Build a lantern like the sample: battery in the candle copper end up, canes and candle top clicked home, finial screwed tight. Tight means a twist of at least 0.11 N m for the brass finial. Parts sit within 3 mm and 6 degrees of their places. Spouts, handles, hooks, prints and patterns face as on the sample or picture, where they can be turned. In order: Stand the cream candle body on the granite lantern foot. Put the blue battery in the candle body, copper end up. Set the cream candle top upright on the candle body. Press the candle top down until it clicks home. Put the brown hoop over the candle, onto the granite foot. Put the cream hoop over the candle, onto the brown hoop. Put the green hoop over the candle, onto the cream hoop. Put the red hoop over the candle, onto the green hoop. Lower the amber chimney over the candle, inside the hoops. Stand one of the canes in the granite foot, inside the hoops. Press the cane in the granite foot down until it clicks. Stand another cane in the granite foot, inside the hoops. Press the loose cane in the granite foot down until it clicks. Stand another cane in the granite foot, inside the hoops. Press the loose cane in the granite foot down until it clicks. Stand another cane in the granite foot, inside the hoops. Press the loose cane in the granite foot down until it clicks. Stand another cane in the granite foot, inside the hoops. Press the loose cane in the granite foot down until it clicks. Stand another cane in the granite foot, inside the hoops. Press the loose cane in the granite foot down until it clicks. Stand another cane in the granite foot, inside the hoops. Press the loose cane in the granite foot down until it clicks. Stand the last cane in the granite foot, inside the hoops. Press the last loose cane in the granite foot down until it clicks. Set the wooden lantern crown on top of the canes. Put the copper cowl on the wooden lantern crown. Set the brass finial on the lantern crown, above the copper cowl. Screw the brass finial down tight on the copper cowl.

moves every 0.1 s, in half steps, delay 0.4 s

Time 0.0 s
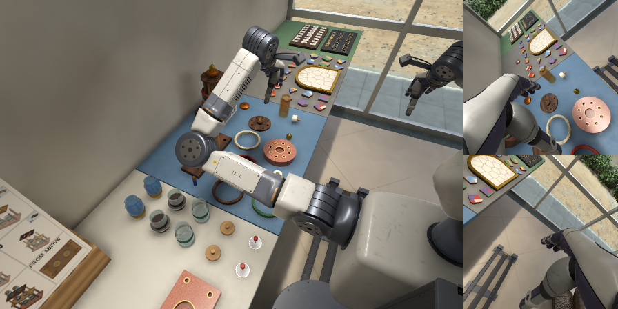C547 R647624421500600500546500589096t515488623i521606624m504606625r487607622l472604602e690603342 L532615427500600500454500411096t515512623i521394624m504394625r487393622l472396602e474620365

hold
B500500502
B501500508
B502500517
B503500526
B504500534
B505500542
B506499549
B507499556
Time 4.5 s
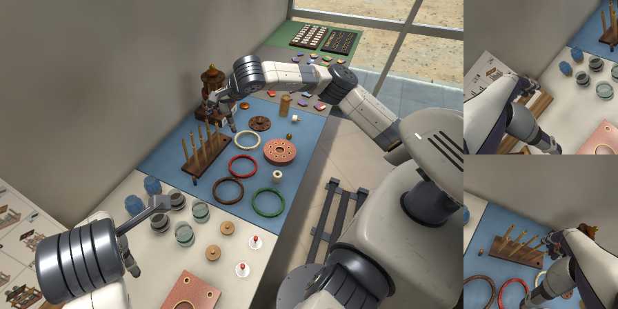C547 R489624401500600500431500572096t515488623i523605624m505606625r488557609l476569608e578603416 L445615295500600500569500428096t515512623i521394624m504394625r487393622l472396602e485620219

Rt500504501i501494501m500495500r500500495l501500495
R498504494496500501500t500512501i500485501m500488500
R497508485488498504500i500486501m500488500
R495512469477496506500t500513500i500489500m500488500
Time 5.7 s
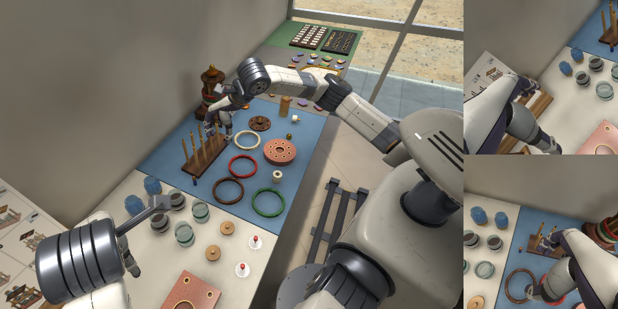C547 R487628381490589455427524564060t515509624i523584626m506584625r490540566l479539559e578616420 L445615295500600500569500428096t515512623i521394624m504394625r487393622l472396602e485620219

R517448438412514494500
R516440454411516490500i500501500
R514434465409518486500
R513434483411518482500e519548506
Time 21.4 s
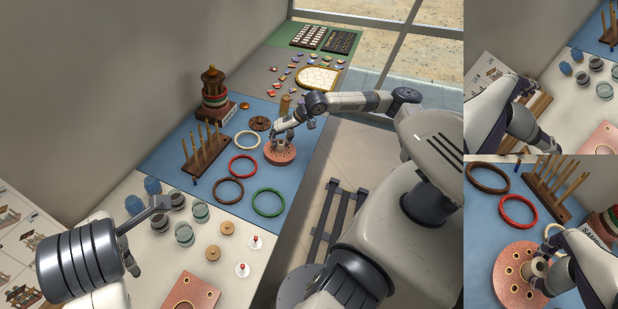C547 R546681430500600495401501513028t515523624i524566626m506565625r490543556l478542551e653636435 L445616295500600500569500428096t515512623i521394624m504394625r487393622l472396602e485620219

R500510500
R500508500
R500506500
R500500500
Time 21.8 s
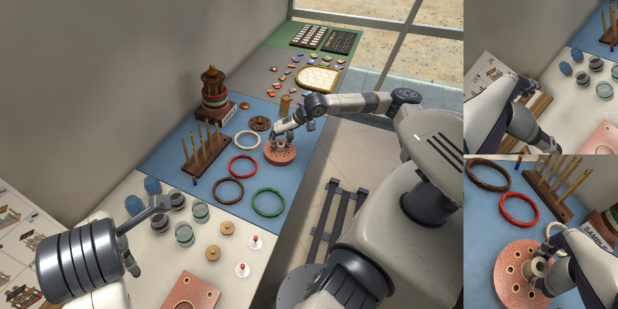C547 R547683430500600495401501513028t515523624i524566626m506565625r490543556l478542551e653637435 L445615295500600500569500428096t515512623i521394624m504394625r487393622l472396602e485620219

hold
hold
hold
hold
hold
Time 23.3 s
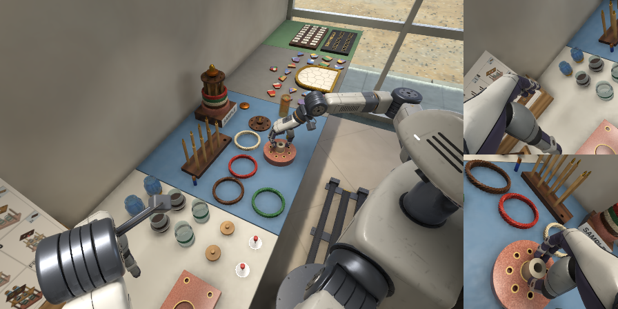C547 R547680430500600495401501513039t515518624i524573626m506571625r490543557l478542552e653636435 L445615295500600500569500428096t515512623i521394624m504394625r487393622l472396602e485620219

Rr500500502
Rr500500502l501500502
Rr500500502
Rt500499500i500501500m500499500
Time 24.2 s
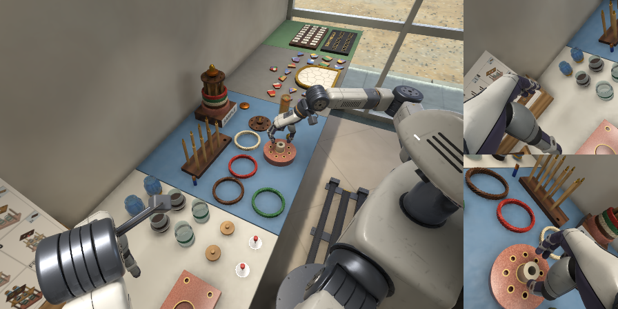C547 R547675430500600495401501513048t515515625i523580626m506575624r490541566l479539560e652635435 L445615295500600500569500428096t515512623i521394624m504394625r487393622l472396602e485620219

Rm500499488
Rm500499494
hold
R495496496t500516501i500488501
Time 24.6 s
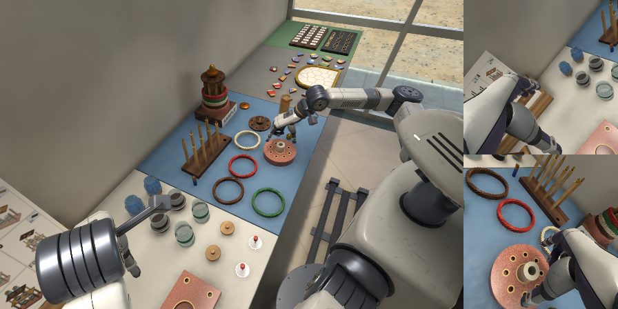C547 R547675430500600495401501513071t515489623i516605624m506544580r490541566l479539560e652635435 L445615295500600500569500428096t515512623i521394624m504394625r487393622l472396602e485620219

R487488489
R469482473503496500500t500514500i500487500
R446476455506494498500t500511500i500488500
R426476442509492499500t500514500i500487500
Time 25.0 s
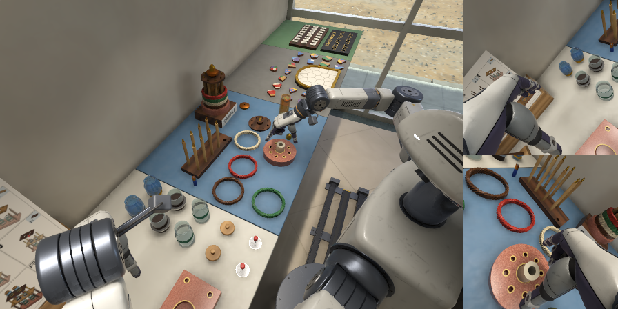C547 R546675430500600495401501513066t515492624i515602625m506544574r490541566l479539560e652635435 L445615295500600500569500428096t515512623i521394624m504394625r487393622l472396602e485620219

R413476437509490499500t500515500i500487500e397482515
R407480436510490500500t500502500i500496500
R407480439510490500500t500503500i500496500m500500499r500500499l500500499
R405482440510490500500i500496500m501500500r500499500l500501500
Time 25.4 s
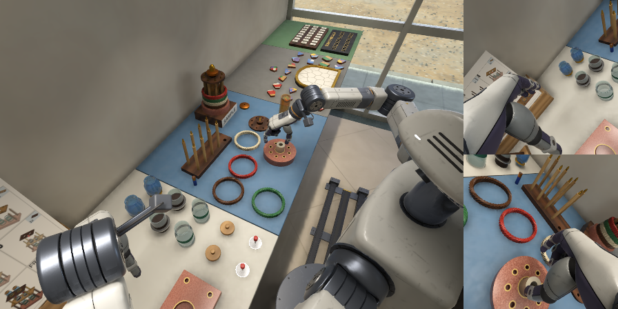C547 R537671422501600499400501510038t515511624i515583625m506544574r490541566l479539560e641634438 L445615295500600500569500428096t515512623i521394624m504394625r487393622l472396602e485620219

R403486444510490500500m500500501
R400490449510490500500t500500499i500499500m500500501r500500501l500500501
R396494451510490500500t500506499i500494499m500500499r500500499l500500499
R395496457510490503500t500502500i499499500m500500499r500500501l500499500e393484461
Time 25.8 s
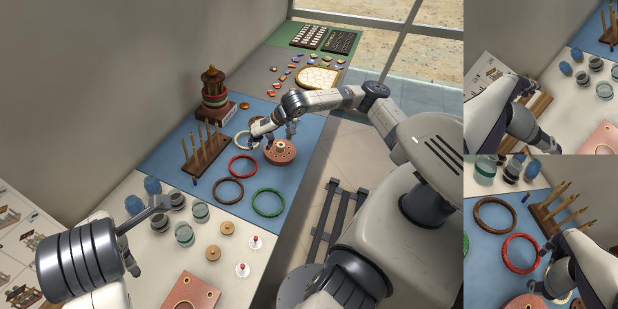C547 R518667410501600505400501502027t515518624i515576625m506544574r490541565l479539559e618631438 L445615295500600500569500428096t515512623i521394624m504394625r487393622l472396602e485620219

R395498460510490503500t500504500i500496500r500500499l501500500
R396502464510490503500t500498501i500501501m500500501r500500501
R394510465511490502500t500499500i500501500
R393518471511490502500
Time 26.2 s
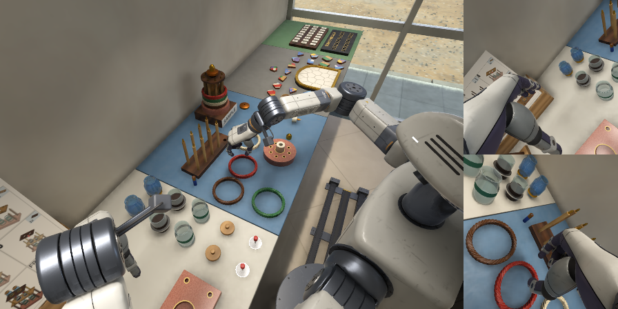C547 R495665399500599513400501495021t515521624i515572625m506543574r490540566l478539559e595628432 L444615295500600500569500428096t515512623i521394624m504394625r487393622l472396602e485620219

R392526476510490503500
R403540481508492504500
R416554486508492504500e439522438
R440558491e459522453
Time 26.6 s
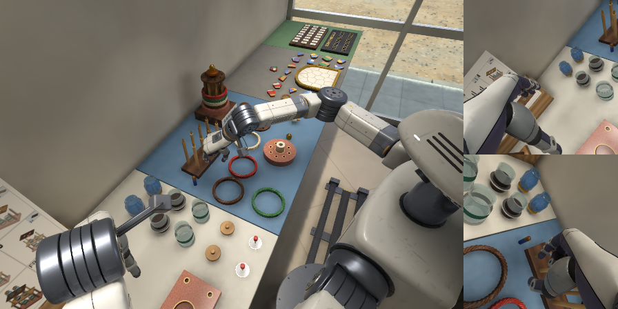C547 R476667393499598519401501489022t515521624i515573625m506543574r490540566l479539560e576628420 L445616295500600500569500428096t515512623i521394624m504394625r487393622l472396602e485620219

R466550497504498502500
R488534501
R498516504
hold
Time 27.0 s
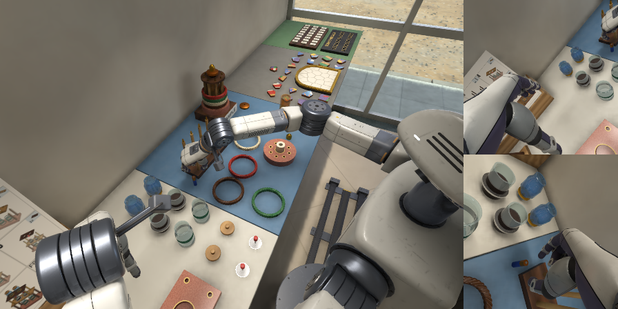C547 R459676390497597524401501484023t515521624i515573625m506543574r490540566l479539560e563631408 L444616295500600500569500428096t515512623i521394624m504394625r487393622l472396602e485620219

hold
hold
R503508500t500504500i500496500
R503514500
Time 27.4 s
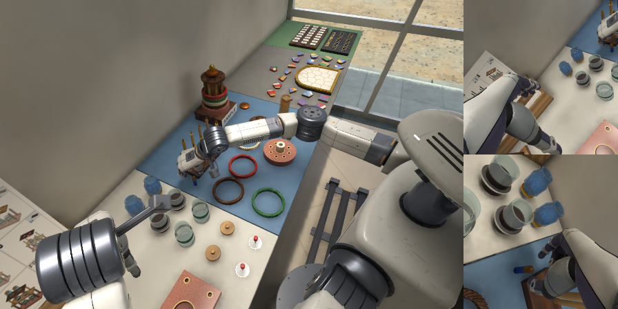C547 R458680390496597524401500484023t515521624i515573625m506543574r490540566l479539560e562634406 L445615295500600500569500428096t515512623i521394624m504394625r487393622l472396602e485620219

R501522502t500504500i500496500
R501522502t500503500i500496500
R500520500t500503500i500496500
R500512500t500503500i500496500
R500506500t500503500i500496500
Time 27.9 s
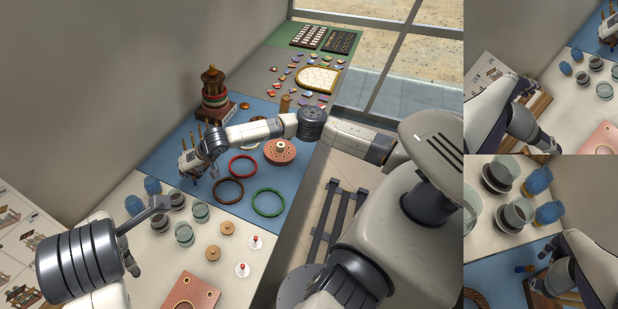C547 R458683390496597524401500484017t515524624i515569625m506543574r490540566l479539560e563635406 L445615295500600500569500428096t515512623i521394624m504394625r487393622l472396602e485620219

Rt500503500i500496500
Rt500503500i500495500
Rt500498500i500495500
Ri501495500
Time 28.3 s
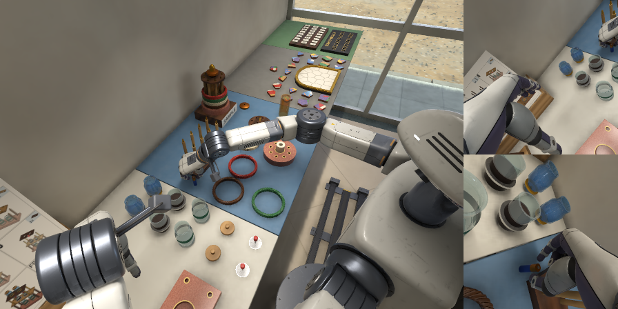C547 R458686390496597524401500484012t515528624i515565625m506543574r490540566l479539560e563637406 L445615295500600500569500428096t515512623i521394624m504394625r487393622l472396602e485620219

Ri501495500
Ri501495500
Ri500495500
Ri500495500
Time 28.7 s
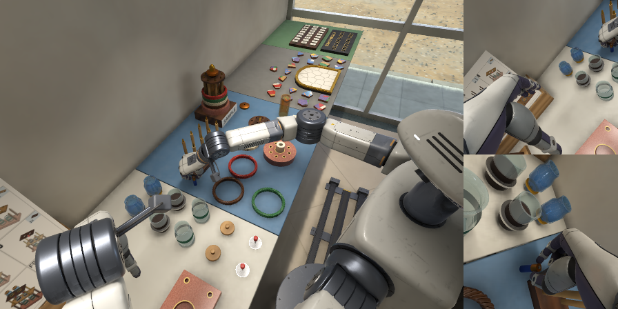C547 R458686390496597524401500484008t515528624i516560626m506543574r490540566l479539560e563637406 L445615295500600500569500428096t515512623i521394624m504394625r487393622l472396602e485620219

Rt500504500i500497499r500500499
Rt500509499i501493497m500500498r500501498l500500498
Rt501510498i502492496m500500497r500500497
Rt501511497i501495497m500500497r500500497l501500497
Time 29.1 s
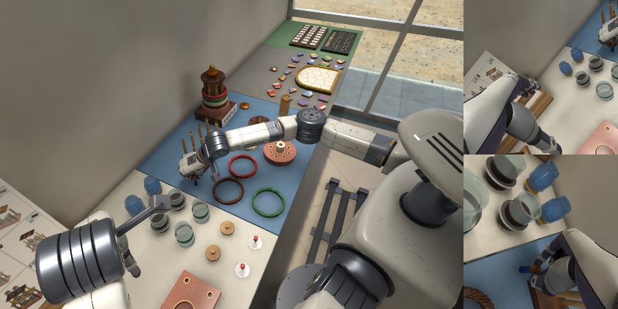C547 R458686390496597524401500484008t515526624i516554626m506543574r490540566l479539560e563637406 L445615295500600500569500428096t515512623i521394624m504394625r487393622l472396602e485620219

Ri501496497m500500497r500500497
Rm500500497r500500497l501500497
Ri501493497m500500497r500500497
Ri501492497m500500497r500500497l500500498
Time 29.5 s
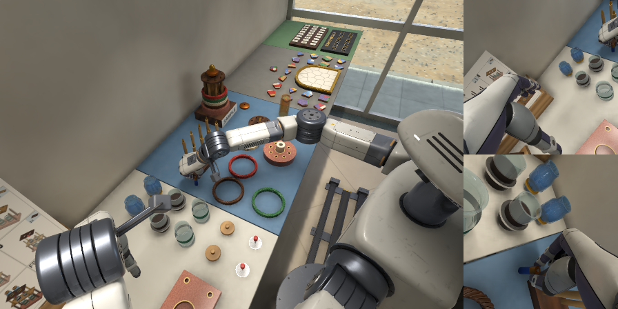C547 R458686390496597524401500484005t515526625i517550625m506544572r490540564l479539558e563637406 L445615295500600500569500428096t515512623i521394624m504394625r487393622l472396602e485620219

R500498500i501490497m500500497r500500497l500500498
R503488500i502490496m500500497l500500498
R513474501m500500497r500501498l500501498
R539462506
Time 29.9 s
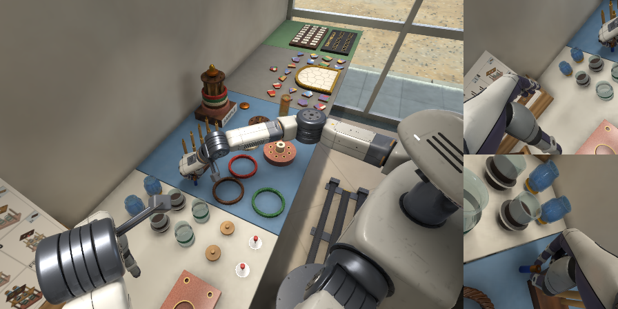C547 R458686390496597524401500484004t515529624i516553625m506544569r490540560l479539555e563637406 L445615295500600500569500428096t515512623i521394624m504394625r487393622l472396602e485620219

R567456511m500501498
R589458518t502508498r499501499l500501499e570472570
R598462521
R605466523
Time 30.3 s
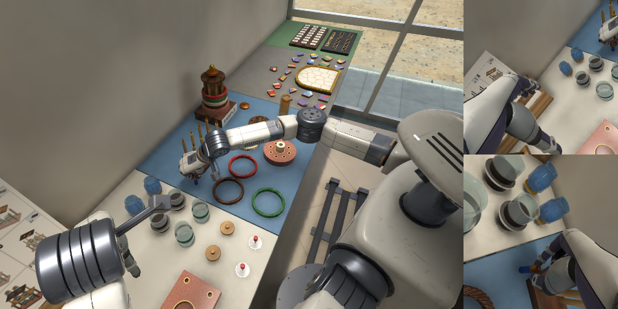C547 R460683390496597524401500484004t515529624i517553625m506544565r490540558l479540552e565635409 L444616295500600500569500428096t515512623i521394624m504394625r487393622l472396602e485620219

R605470526i501491497m500500499r500502499
R605474530
R603476534
R602478540e596488542
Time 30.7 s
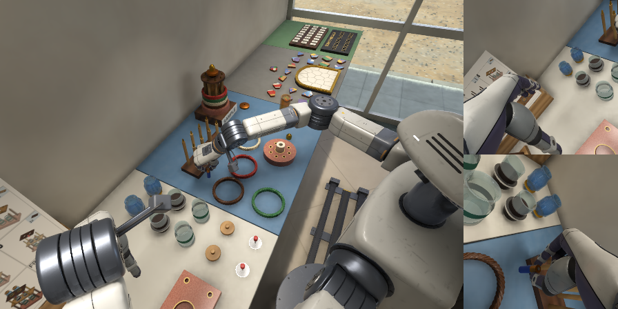C547 R480674395495597525401500484005t515529624i517553625m506545563r490541557l478541551e580630423 L445615295500600500569500428096t515512623i521394624m504394625r487393622l472396602e485620219

R602480543e603490537
R600482547e605490530
R599486549e608496524
R596484555e610494517
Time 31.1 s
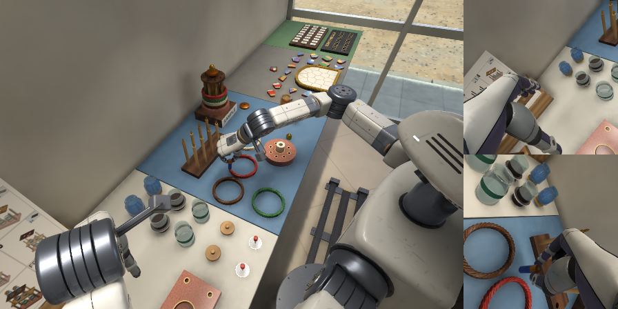C547 R498669400495597525401500484005t515529624i516553625m506545563r490543556l478541551e599629433 L445616295500600500569500428096t515512623i521394624m504394625r487393622l472396602e485620219

R594488556
R592492560
R591498562
R584504563
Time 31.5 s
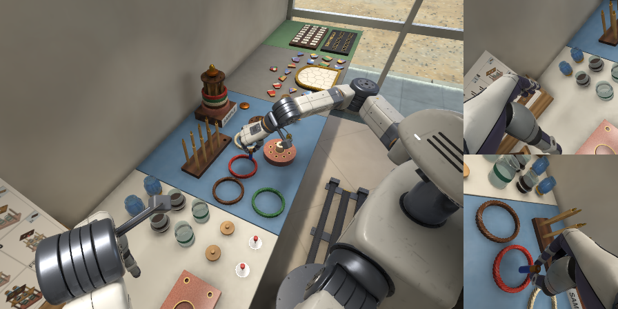C547 R518666410496597525401500484005t515529624i516553625m506545563r490543556l478541551e620627438 L445616295500600500569500428096t515512623i521394624m504394625r487393622l472396602e485620219

R575510560
R551516544
R530520525
R511514509
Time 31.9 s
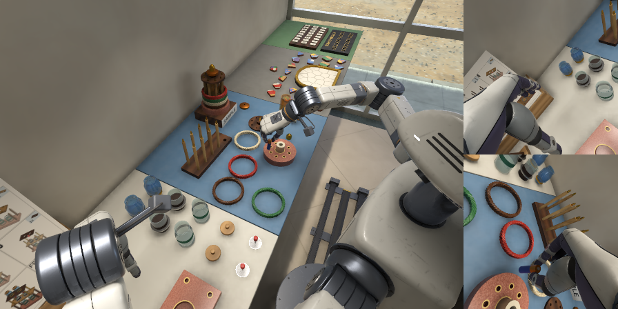C547 R538665423496597524401500484005t515529624i516553625m506545563r490543556l478541551e642629438 L445615295500600500569500428096t515512623i521394624m504394625r487393622l472396602e485620219

hold
hold
hold
R500504500502500499500
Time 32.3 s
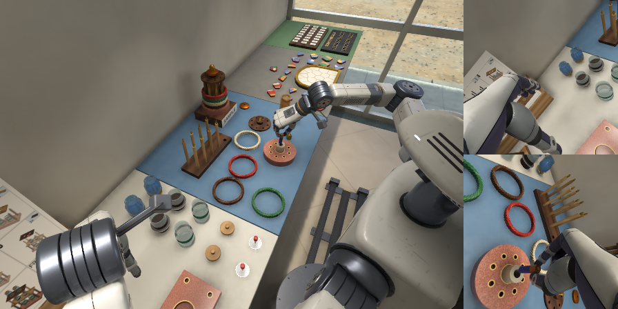C547 R545668429496597524401500483005t515529624i516553625m507545563r490543556l478541551e651631436 L445615295500600500569500428096t515512623i521394624m504394625r487393622l472396602e485620219

R500510503
R501514502503500500500
R501512502
R500512500
R500512500
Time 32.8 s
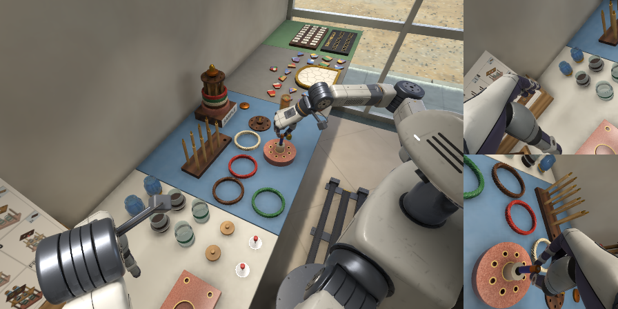C547 R545669430497597525401501483005t515529624i516553625m506545563r490543556l478541551e651631436 L445616295500600500569500428096t515512623i521394624m504394625r487393622l472396602e485620219

R500512500
R500512500e497496500
R500512500
R500512500
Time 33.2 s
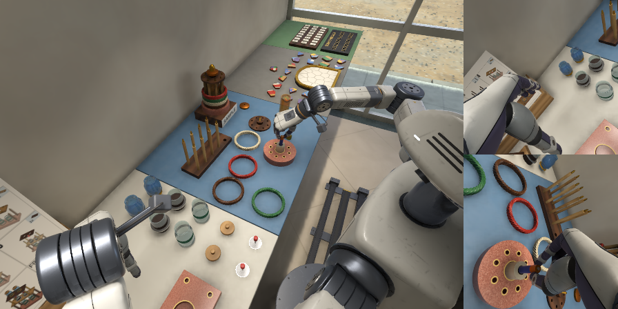C547 R546671430496597526401500484005t515529624i516553625m506545563r490543556l478541551e652632436 L445615295500600500569500428096t515512623i521394624m504394625r487393622l472396602e485620219

R500512500
R500512500
R500512500
R500512500
